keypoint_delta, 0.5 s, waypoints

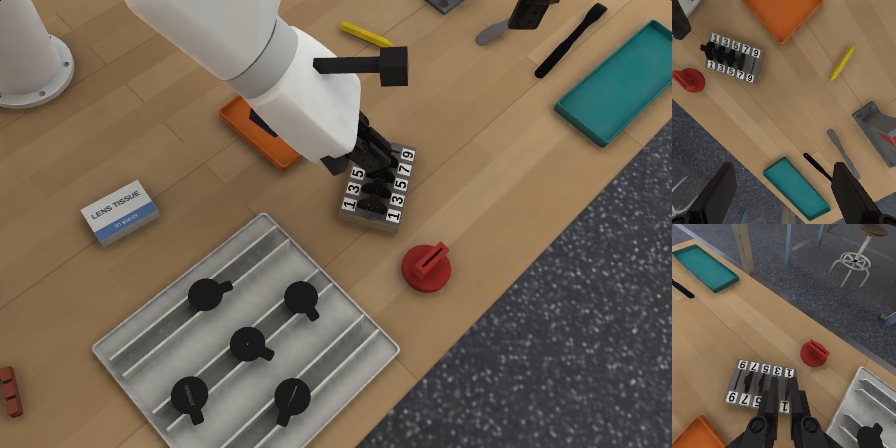R 72 533 347, 69 72 -11, -9 -6 -99, 11. L 226 449 506, -3 100 -3, -8 3 100, 89. Camera 668, 7 90 43, 100 -7 0

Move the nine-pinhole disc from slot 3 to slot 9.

R508538519518480480509484482 L500500500
